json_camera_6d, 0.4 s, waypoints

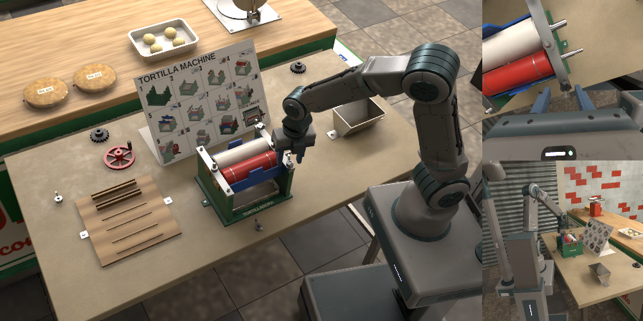R 137 -1 1458, -5 64 77, 97 -15 19, 48. Base. Camera 2103, 4 -64 -76
{"arm": {"position": [0.137, -0.001, 1.458], "rotation": [-0.241, -0.751, 0.615, 0.969, -0.154, 0.192], "gripper": 0.048}, "base": [0.000, 0.000, 0.000]}

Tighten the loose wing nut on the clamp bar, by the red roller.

{"arm": {"position": [0.110, 0.014, 1.444], "rotation": [-0.327, -0.730, 0.600, 0.944, -0.225, 0.240], "gripper": 0.048}, "base": [0.000, 0.000, 0.000]}
